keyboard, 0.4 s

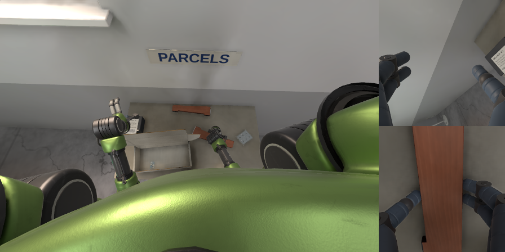R 170 997 293, 0 100 0, -32 0 -95, 55, tips 0 -37 146, 12 35 147, -12 36 147. L -336 612 325, -32 45 83, 20 89 -41, 87, tips 0 52 146, 12 -52 147, -12 -52 147. Base. Head -12 69. Camera 1814, 0 93 36, 100 0 0

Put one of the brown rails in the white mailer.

R> x19 thumb 0 25 -9 index 0 -20 -5 middle 0 -18 -5
